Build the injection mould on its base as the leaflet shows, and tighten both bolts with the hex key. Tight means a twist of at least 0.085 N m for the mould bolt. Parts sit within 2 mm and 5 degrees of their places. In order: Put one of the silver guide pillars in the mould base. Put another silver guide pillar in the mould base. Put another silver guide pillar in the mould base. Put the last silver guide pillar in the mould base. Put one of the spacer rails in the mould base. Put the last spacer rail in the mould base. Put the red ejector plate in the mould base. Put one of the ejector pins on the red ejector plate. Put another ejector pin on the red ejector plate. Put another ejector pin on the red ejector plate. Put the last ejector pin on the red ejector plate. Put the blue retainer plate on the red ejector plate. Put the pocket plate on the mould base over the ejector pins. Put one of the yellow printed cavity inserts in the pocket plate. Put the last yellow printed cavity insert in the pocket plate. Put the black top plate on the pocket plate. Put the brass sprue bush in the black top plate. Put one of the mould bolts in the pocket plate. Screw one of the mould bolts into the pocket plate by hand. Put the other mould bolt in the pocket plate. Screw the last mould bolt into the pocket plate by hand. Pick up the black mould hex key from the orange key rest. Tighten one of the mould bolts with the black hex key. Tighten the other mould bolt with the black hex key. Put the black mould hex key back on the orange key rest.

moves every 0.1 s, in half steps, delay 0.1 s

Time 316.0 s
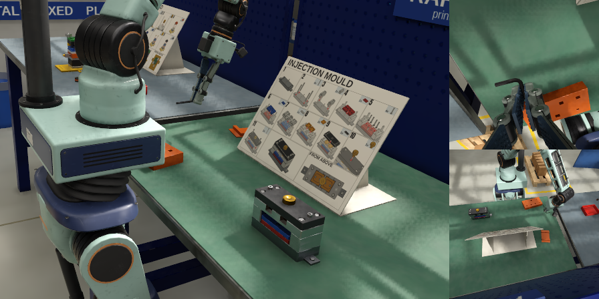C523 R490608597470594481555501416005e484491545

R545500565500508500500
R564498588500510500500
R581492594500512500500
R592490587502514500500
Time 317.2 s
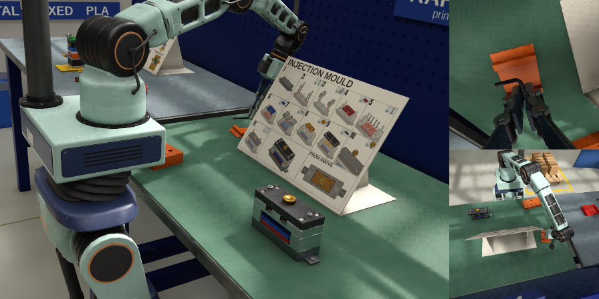C523 R535627613466593488534500406005e507532557

R503514496
hold
R500500500
hold
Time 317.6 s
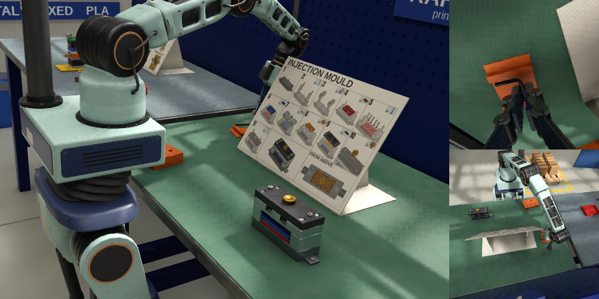C523 R535629612467594488534500406005e507532557

hold
R502504498
R502508498500502500500
R502510498
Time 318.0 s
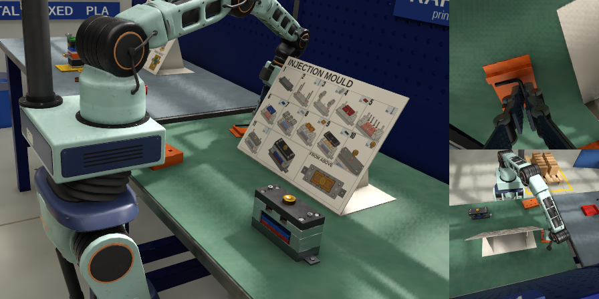C523 R536630612467594488533500406005e507533557

R502510498
R500512498502500500500
R500512500
R500510500
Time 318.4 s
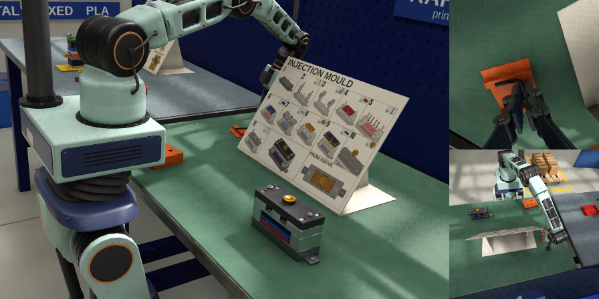C523 R536633612467594489533501406005e507533557

R500510500
hold
R500500500
hold
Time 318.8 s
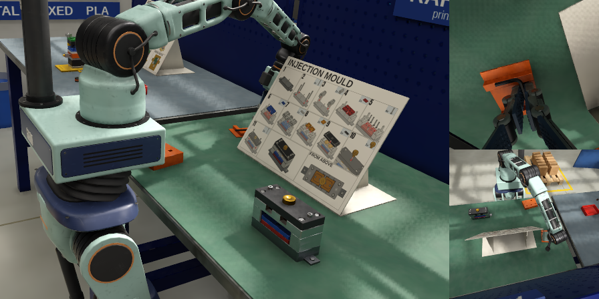C523 R536633612467594489533501406005e507534557

hold
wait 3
R500498498500500500512
hold
R500498500
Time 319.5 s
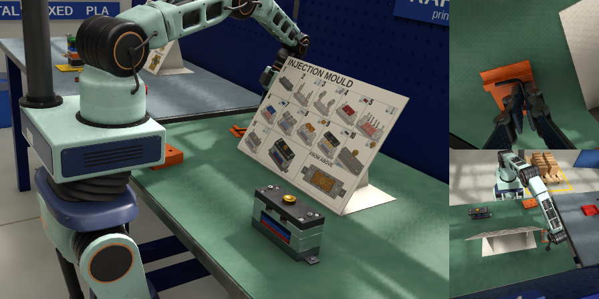C523 R536633611467594489533500406011e507534557

hold
hold
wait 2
R500492500
R500482500
